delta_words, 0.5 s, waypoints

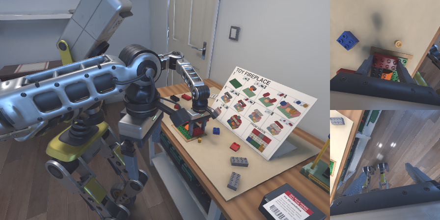R -42 304 301, 0 100 0, -35 0 -94, 110. L 161 551 706, 1 100 0, -89 1 -45, 63. Base. Camera 588, 0 52 85, 100 -1 0

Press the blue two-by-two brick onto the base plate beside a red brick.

R right 1 tipaway 0 L down 1 cw 1 open 10 B500500500
